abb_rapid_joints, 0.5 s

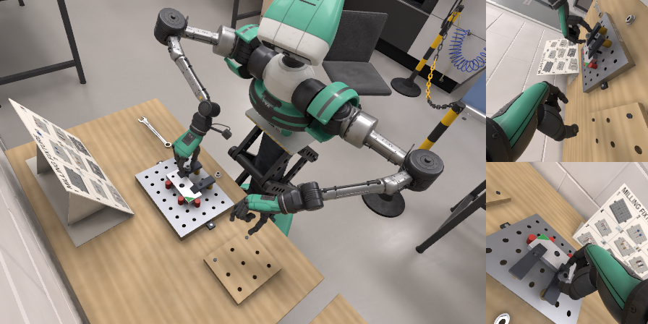R joints 115 34 -117 125 55 -66 96, 431 -29 92, 0 0 -100, 99 13 0, 16, tips 14 25 124, 15 69 125, 7 43 69, -10 41 61, -22 39 55. L joints 77 99 -80 129 104 -24 -58, 452 278 151, 57 2 -82, -35 91 -22, 32, tips 15 -14 124, 15 -79 125, 6 -44 74, -10 -40 66, -21 -39 60. Torso joints 274. Base. Camera 850 563 970, -51 -43 -75, -75 64 14
T_ROB_R: MoveAbsJ [115.3,33.7,-117.3,125.4,54.7,-65.8,95.7], vmax, fine, tool0;
T_ROB_R: g_MoveTo 16.4;
T_ROB_R: Set_thumb [13.7,24.9,124.2];
T_ROB_R: Set_index [14.7,69.0,125.1];
T_ROB_R: Set_middle [6.6,43.5,68.6];
T_ROB_R: Set_ring [-10.3,41.1,61.0];
T_ROB_R: Set_little [-21.6,39.0,54.9];
T_ROB_L: MoveAbsJ [76.8,99.5,-80.0,129.4,104.1,-24.2,-57.9], vmax, fine, tool0;
T_ROB_L: g_MoveTo 32.5;
T_ROB_L: Set_thumb [14.6,-13.9,124.3];
T_ROB_L: Set_index [15.0,-78.9,125.0];
T_ROB_L: Set_middle [6.4,-43.8,74.3];
T_ROB_L: Set_ring [-9.8,-39.9,66.1];
T_ROB_L: Set_little [-21.0,-38.7,60.0];
Set_torso [273.8];
Set_base [0.0,0.0,0.0];

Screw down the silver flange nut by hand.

T_ROB_R: MoveAbsJ [121.0,41.5,-126.2,120.1,79.6,-30.0,28.9], vmax, fine, tool0;
T_ROB_R: g_MoveTo 15.1;
T_ROB_R: Set_thumb [14.2,25.6,124.2];
T_ROB_R: Set_index [14.8,67.5,125.0];
T_ROB_R: Set_middle [6.6,43.4,73.1];
T_ROB_R: Set_ring [-10.3,41.0,65.5];
T_ROB_R: Set_little [-21.5,39.5,58.9];
T_ROB_L: MoveAbsJ [76.5,99.3,-79.9,129.3,103.9,-24.2,-57.9], vmax, fine, tool0;
T_ROB_L: g_MoveTo 32.1;
T_ROB_L: Set_thumb [14.7,-14.7,124.3];
T_ROB_L: Set_index [15.1,-79.4,124.9];
T_ROB_L: Set_middle [6.4,-43.8,74.4];
T_ROB_L: Set_ring [-9.9,-40.0,65.9];
T_ROB_L: Set_little [-20.7,-38.6,59.9];
Set_base [0.1,-0.1,0.0];
